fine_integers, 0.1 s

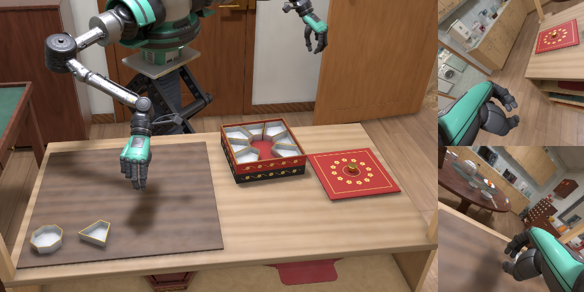R 472 -596 115, 17 -26 -95, 51 -80 31, 13, tips 15 33 125, 23 60 126, 6 61 125, -10 40 66, -21 39 60. L 508 310 220, 0 1 -100, -100 0 0, 13, tips 15 -33 124, 24 -60 125, 7 -61 125, -10 -40 66, -22 -39 60. Base. Camera 1262 -1233 965, -51 63 -59, 78 62 0
47185,-59576,11507,27221,7944,1249,1263,1518,3285,12459,2341,6045,12578,605,6053,12542,-986,3978,6636,-2100,3865,5978,50781,30976,22028,-22123,22184,47,1262,1503,-3316,12396,2366,-6030,12503,650,-6125,12504,-966,-3997,6596,-2155,-3888,5987,0,0,0

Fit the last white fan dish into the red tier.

45303,-65017,11568,27748,6038,896,1304,1525,3245,12460,2342,6039,12578,602,6046,12544,-990,3977,6623,-2072,3858,5983,50758,30966,22042,-22122,22182,52,1254,1519,-3339,12374,2367,-6023,12503,648,-6131,12502,-968,-3998,6571,-2060,-3897,5987,1,6,1
